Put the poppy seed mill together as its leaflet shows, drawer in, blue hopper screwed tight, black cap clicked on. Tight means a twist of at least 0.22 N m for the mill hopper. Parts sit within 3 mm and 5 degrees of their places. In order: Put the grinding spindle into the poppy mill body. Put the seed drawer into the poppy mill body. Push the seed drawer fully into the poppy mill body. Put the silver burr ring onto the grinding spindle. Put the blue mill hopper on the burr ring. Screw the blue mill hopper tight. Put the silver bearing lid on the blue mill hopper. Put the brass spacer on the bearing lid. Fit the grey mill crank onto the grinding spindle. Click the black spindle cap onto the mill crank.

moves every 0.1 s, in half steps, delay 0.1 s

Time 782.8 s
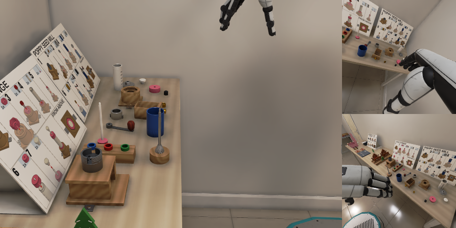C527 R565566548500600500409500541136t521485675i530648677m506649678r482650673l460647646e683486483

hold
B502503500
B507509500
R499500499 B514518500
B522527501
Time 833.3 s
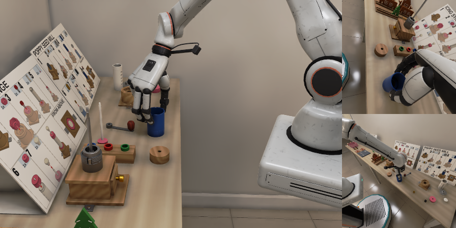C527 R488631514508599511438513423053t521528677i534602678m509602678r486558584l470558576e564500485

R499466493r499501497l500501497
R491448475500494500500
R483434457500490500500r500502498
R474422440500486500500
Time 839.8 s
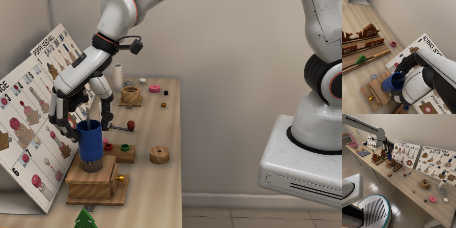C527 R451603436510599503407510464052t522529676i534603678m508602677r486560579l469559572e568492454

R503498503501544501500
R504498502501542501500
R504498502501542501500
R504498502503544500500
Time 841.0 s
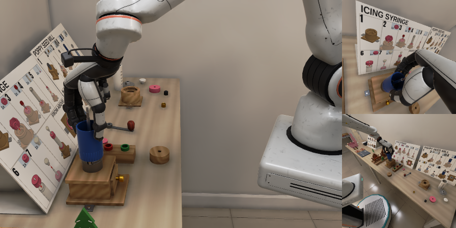C527 R452603436505599491437510577052t522529676i535603678m508602677r486560579l469559572e565494445

R506498500503600497500
R506498500502600496500
R504500499500600497500
R504500499499598499500
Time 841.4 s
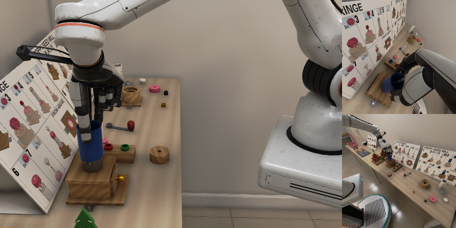C527 R452603436497599490509510599052t521528677i534602678m509601678r486560579l469559572e550504439

R504500499497600497500
R504500499496600498500
R504500499496600498500
R503500497496600498500
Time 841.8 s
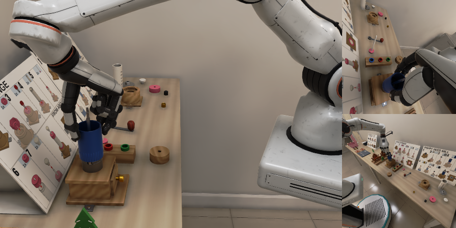C527 R452604436491599494568511573052t521528677i534602678m509602678r486560579l469559572e536517438

R501500499496598498500
R501500499496598501500
R501500499496588501500t504518497m500493498
R500500500496574501500
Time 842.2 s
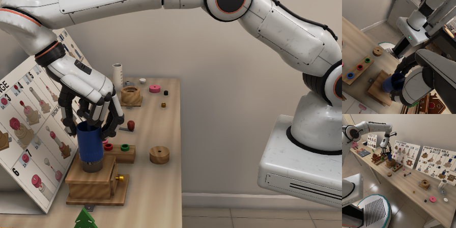C527 R452604435489599502599511497052t520528677i534602678m509602678r486561579l469559572e528526445

R501500501496558501500
R501498501496540501500
R501498501494526503500
hold
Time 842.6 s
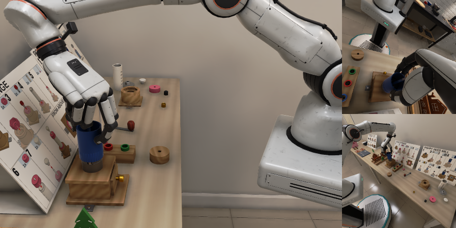C527 R452604435492599506588511454052t521528677i534602678m509601678r486561579l469559572e528525450

R503498503497502503500
hold
hold
Rt503511499i499494499m500496499
